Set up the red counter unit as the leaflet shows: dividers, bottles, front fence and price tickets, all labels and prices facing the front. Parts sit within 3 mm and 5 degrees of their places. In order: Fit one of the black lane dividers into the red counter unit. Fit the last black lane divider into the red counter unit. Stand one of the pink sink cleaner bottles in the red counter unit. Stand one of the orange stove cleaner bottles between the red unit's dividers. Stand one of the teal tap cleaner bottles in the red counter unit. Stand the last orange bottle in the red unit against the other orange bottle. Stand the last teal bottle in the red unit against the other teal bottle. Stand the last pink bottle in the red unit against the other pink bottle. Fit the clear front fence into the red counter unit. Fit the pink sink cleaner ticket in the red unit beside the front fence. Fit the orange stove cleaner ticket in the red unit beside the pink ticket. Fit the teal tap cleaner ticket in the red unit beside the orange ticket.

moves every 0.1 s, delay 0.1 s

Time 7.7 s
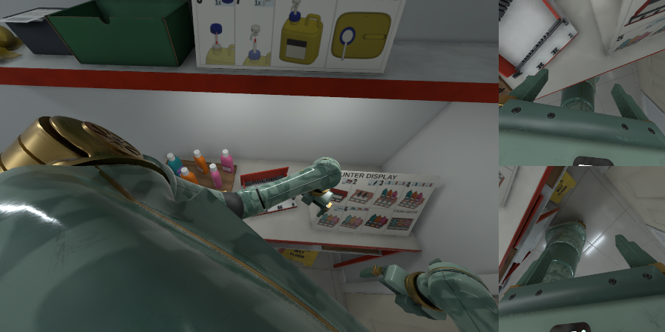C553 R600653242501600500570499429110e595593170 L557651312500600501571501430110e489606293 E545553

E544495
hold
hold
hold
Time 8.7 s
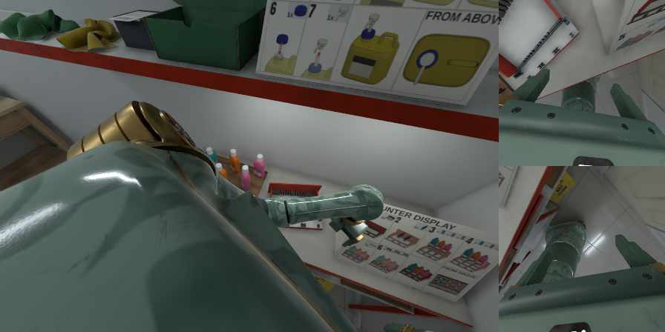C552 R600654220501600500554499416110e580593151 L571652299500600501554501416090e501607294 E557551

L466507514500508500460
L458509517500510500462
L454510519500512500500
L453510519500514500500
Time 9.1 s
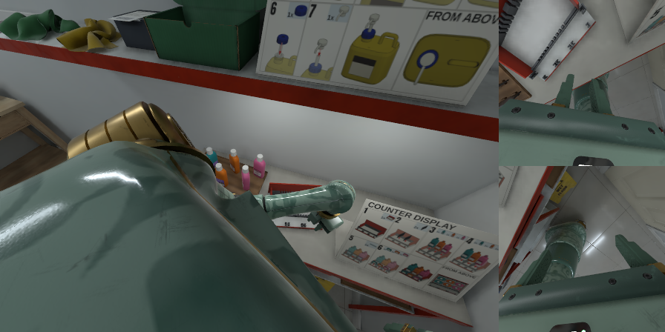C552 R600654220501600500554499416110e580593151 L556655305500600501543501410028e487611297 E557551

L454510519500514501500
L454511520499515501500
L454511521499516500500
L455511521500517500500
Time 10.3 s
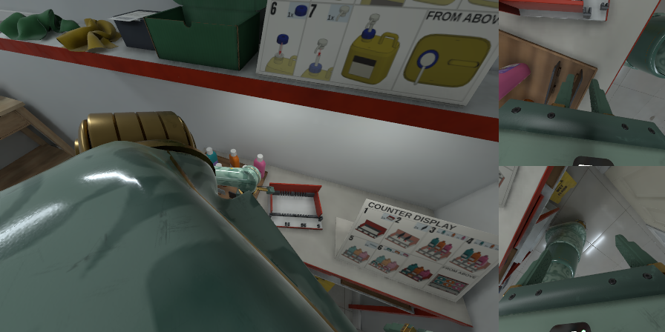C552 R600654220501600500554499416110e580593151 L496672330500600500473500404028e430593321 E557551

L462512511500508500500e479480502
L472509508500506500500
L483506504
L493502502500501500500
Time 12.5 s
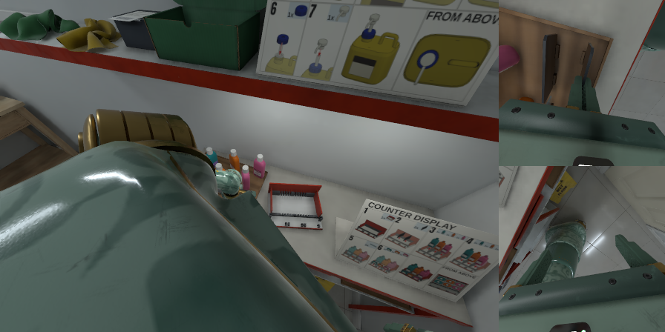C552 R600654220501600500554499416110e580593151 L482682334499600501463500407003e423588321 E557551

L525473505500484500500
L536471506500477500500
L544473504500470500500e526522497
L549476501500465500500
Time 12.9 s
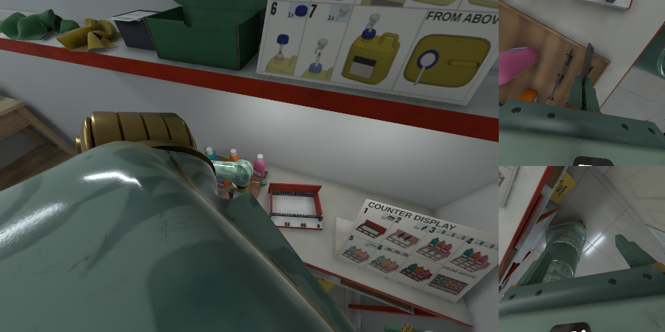C552 R600654220501600500554499416110e580593151 L494670336499600501491501400003e426589323 E557551

L551482498500463500500
L552489496500462500500
L552495496501461500500
L552500496501461500500e552524482
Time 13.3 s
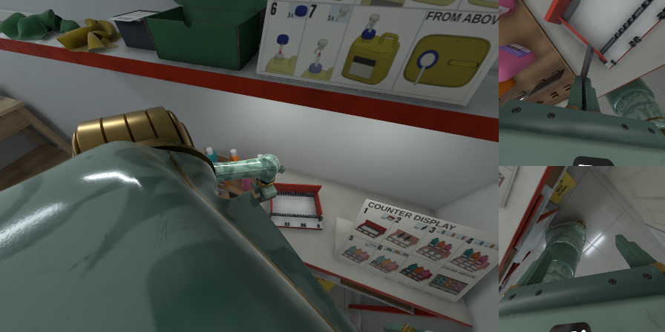C552 R600654220501600500554499416110e580593151 L517663336499600501546501411003e444601320 E557551

L552505497501461499500
L552509500501462499500
L552512503501463499500
L551515505501466499500
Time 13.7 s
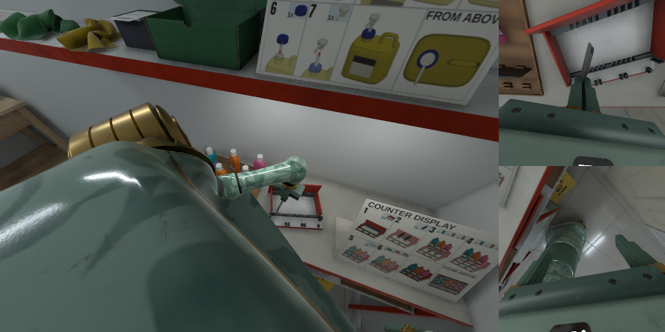C552 R600654220501600500554499416110e580593151 L540666335499600501587501451003e469609313 E557551

L547516506501471499500
L540515506501477499500
L528511505501485499500
L517507504500492499500
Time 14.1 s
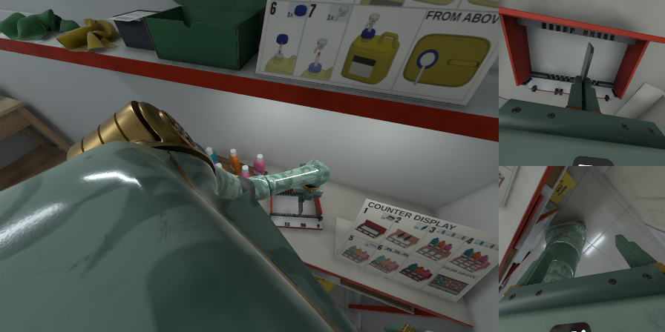C552 R600654220501600500554499416110e580593151 L559673338499600501599501490003e492606310 E557551

L507504503
hold
hold
hold
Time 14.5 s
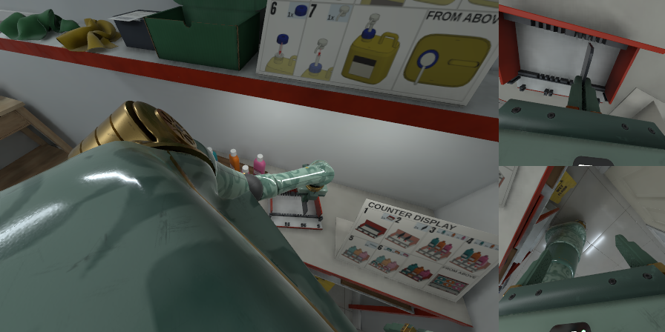C552 R600654220501600500554499416110e580593151 L562674339500600501600501494003e497604310 E557551

hold
L499500500500499500500
L499501502
L500501503
L501501504
L501502504
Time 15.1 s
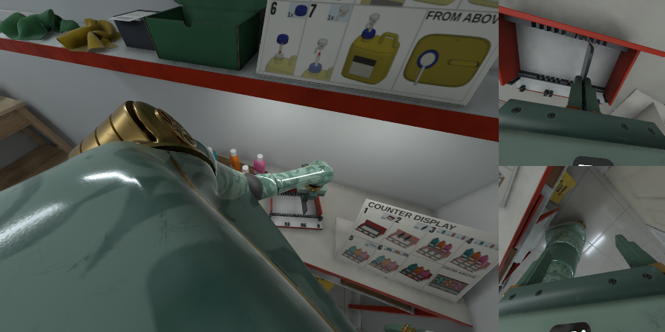C552 R600654220501600500554499416110e580593151 L562675339499600501600501495003e498604311 E557551

L501502504
L500502504
L499503503
L500504501
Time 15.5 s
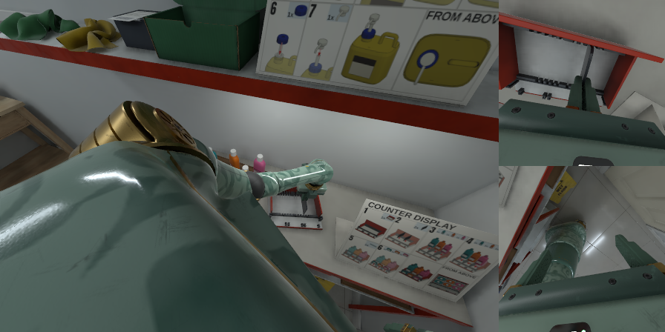C552 R600654220501600500554499416110e580593151 L563676341499600501600501495003e499603312 E557551

L500505500
L499506500
L500505500
L499505500
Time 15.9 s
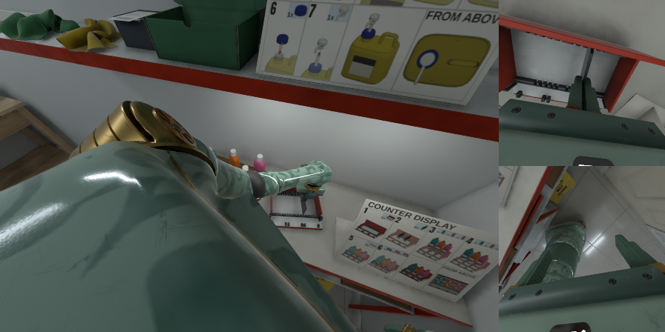C552 R600654220501600500554499416110e580593151 L563678341500600501600500495003e500602312 E557551

L499505499
L499506499
L500506500
L499505500
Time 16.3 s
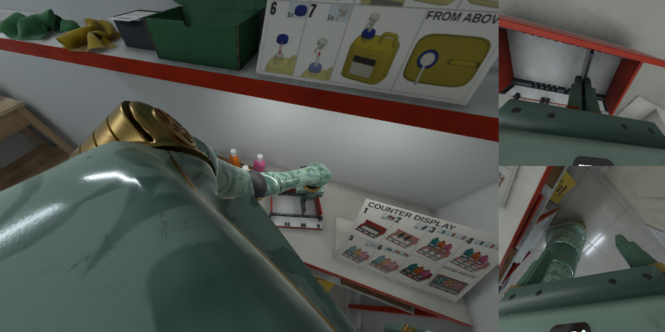C552 R600654220501600500554499416110e580593151 L563681341500600501600500495003e501602312 E557551

L499505500
L499505500
L499505500
L499504500
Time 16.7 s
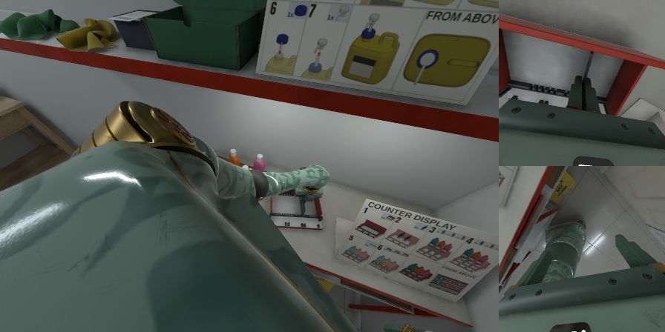C552 R600654220501600500554499416110e580593151 L563683341500600501600500495003e502601312 E557551

L499504500
L500500500500500500500
hold
hold
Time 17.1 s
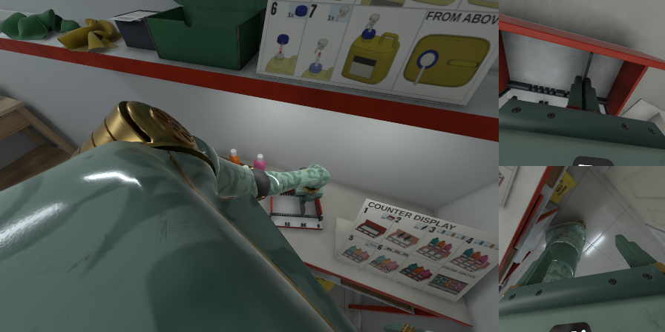C552 R600654220501600500554499416110e580593151 L563683342500600500600500495003e503600312 E557551

hold
hold
hold
L499500500500500500515
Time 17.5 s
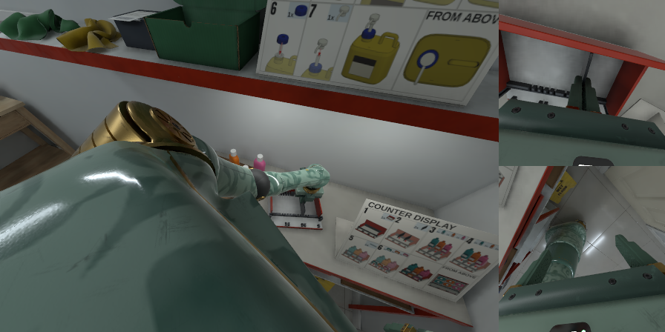C552 R600654220501600500554499416110e580593151 L563683342500600501600500495003e503600312 E557551

hold
hold
hold
L500498500
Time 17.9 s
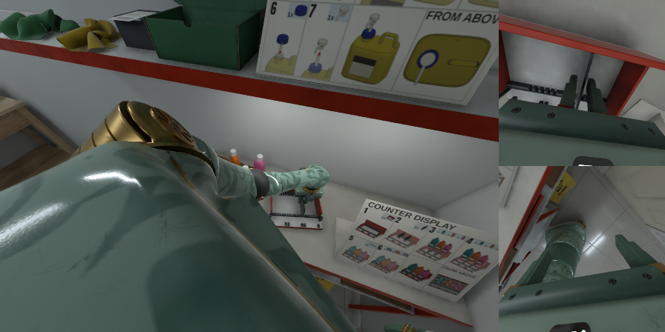C552 R600654220501600500554499416110e580593151 L563684341500600501600500495018e503601312 E557551

L500492500
L499486500
L497482500500501500500
L493481500500505500500
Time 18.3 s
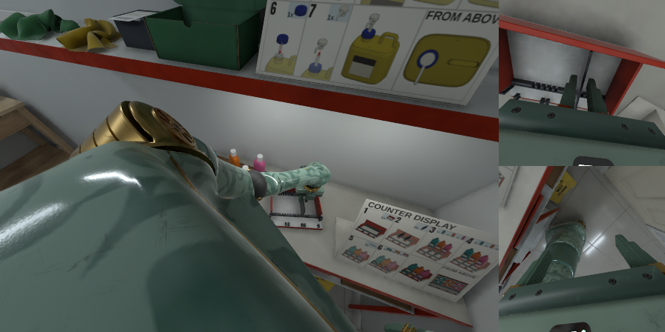C552 R600654220501600500554499416110e580593151 L562679342500600501600500494018e501602312 E557551

L482482501500511500500
L470484502500519500500
L460484503500528500500
L454484503500534500510
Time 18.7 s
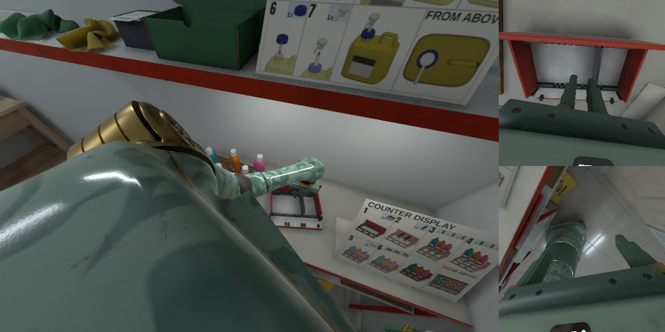C552 R600654220501600500554500416110e580593151 L553671342500600501596500473018e490606312 E557551

L453486503500538501500
L455489502499540501500
L456494502499540501500
L456498502500539501500
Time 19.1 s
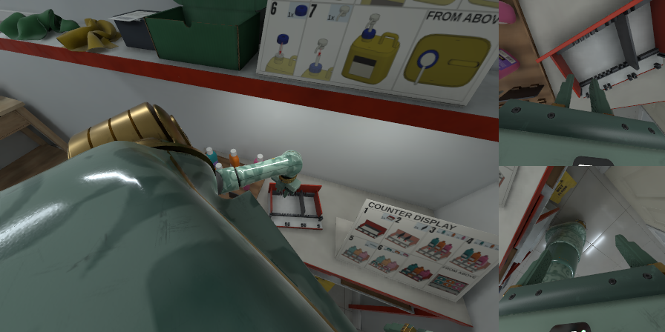C552 R600654220501600500554499416110e580593151 L533666343500600501566500425028e468607317 E557551

L456503501500539501500
L455507501499539500500
L453510502499539500500
L453512503500538500500
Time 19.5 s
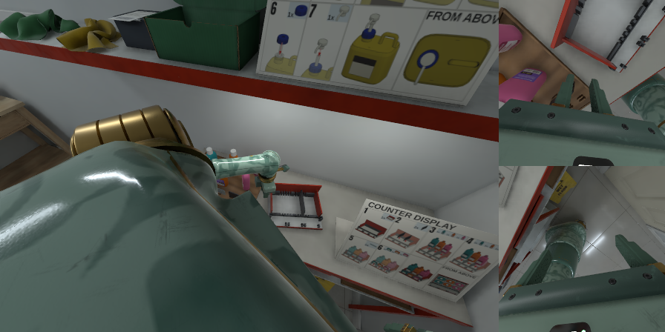C552 R600654220501600500554499416110e580593151 L514667344500600501512501401028e448601323 E557551

L457514502500533500500
L463516502500526501500
L475515502500517501500
L488512500500509500500
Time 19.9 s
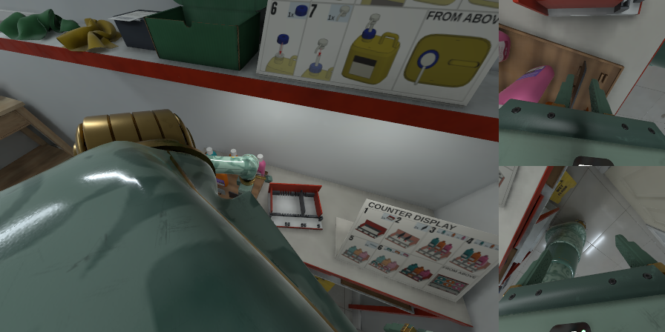C552 R600654220501600500554499416110e580593151 L496674345500600501467501406028e433592326 E557551

L496507500500504500500
hold
L500500500
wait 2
L500504500
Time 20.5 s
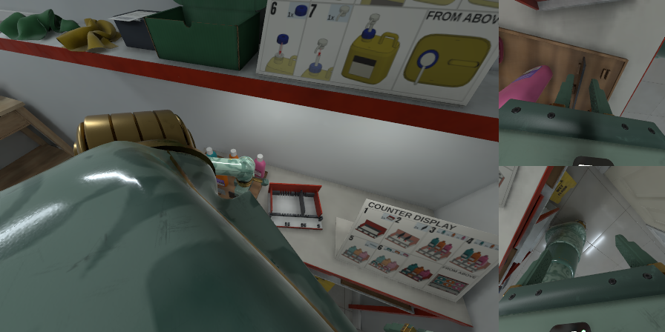C552 R600654220501600500554499416110e580593151 L495677345500600501461501408028e432591325 E557551

L500508500
L500514501
L500518500
L500516500
